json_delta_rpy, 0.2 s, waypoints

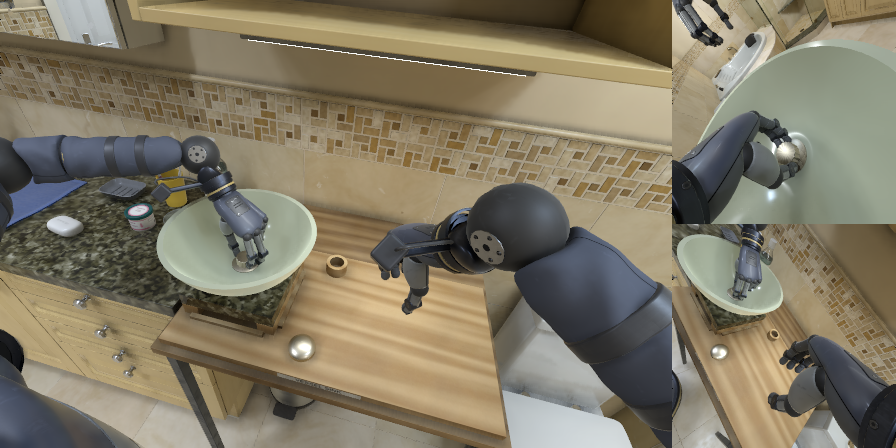R 427 -177 1132, 1 0 -100, 73 68 0, 47, tips 15 15 124, 21 78 125, 4 78 125, -13 79 122, -27 80 110. L 472 152 992, 0 0 -100, 12 99 0, 29, tips 15 -25 124, 24 -69 125, 6 -69 125, -10 -43 55, -22 -42 50. Camera 107 -207 1481, 72 31 -62, 44 -89 7

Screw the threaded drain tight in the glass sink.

{"right": {"position": {"x": 0.6, "y": 0.1, "z": 0.7}, "thumb": {"thumb_x": -0.2, "thumb_y": -0.6, "thumb_z": -0.2}, "index": {"index_x": 0.0, "index_y": 0.2, "index_z": -0.3}, "middle": {"middle_x": 0.0, "middle_y": -0.5, "middle_z": -0.1}, "ring": {"ring_x": 0.1, "ring_y": -0.8, "ring_z": 0.0}, "little": {"little_x": -0.1, "little_y": 0.1, "little_z": 0.0}}, "left": {"position": {"x": -0.5, "y": -0.8, "z": -0.3}, "rotation": {"roll": 0.0, "pitch": 0.0, "yaw": -28.5}, "grip": 0.15, "thumb": {"thumb_x": 3.1, "thumb_y": -40.8, "thumb_z": -19.0}, "index": {"index_x": -2.7, "index_y": 21.0, "index_z": -7.0}, "middle": {"middle_x": -0.7, "middle_y": 21.1, "middle_z": -9.0}, "ring": {"ring_x": 0.0, "ring_y": 0.2, "ring_z": 0.3}, "little": {"little_x": 0.7, "little_y": 0.9, "little_z": 0.4}}}
